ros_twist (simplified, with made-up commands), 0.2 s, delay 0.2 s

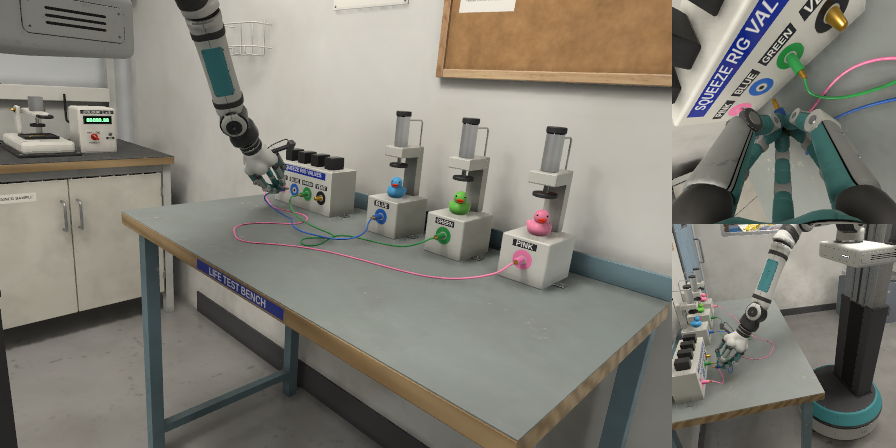R 794 222 73, 66 1 -76, -73 28 -63, 9, tips 0 -11 146, 10 -3 145, 9 10 147, -9 9 146, -10 -4 145. Base. Camera -229 -748 358, 78 57 -27, 60 -79 7

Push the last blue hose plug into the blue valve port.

twist: {linear: {x: 0.013, y: 0.003, z: -0.007}, angular: {x: -0.01, y: 0.02, z: 0.05}}
gripper: {position: 0.000}
thumb: {thumb_x: 0.000, thumb_y: 0.000, thumb_z: 0.000}
index: {index_x: 0.000, index_y: 0.000, index_z: 0.000}
middle: {middle_x: 0.000, middle_y: 0.000, middle_z: 0.000}
ring: {ring_x: 0.000, ring_y: 0.000, ring_z: 0.000}
little: {little_x: 0.000, little_y: 0.000, little_z: 0.000}
cmd_vel: {linear: {x: 0.000, y: 0.000}, angular: {z: 0.00}}
